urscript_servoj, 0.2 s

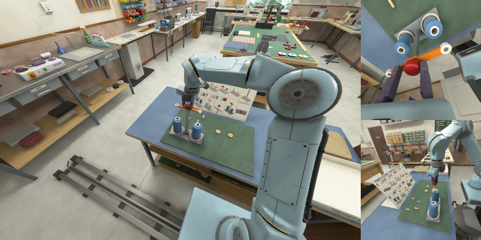R joints -8 34 53 86 -54 88 -124, 454 348 274, 0 0 -100, -29 -96 0, 38. Torso joints 490. Base. Head 23 48. Camera 12 216 676, 62 26 -74, 39 -92 0
servoj([-0.1471, 0.5998, 0.9281, 1.4991, -0.9381, 1.5364, -2.1672])
rq_move(121)
set_torso([0.490])
set_base([0.000, 0.000, 0.0000])
set_head([0.4037, 0.8331])

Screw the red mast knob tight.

servoj([-0.1651, 0.5898, 0.8988, 1.5035, -0.9142, 1.5210, -1.9700])
rq_move(255)
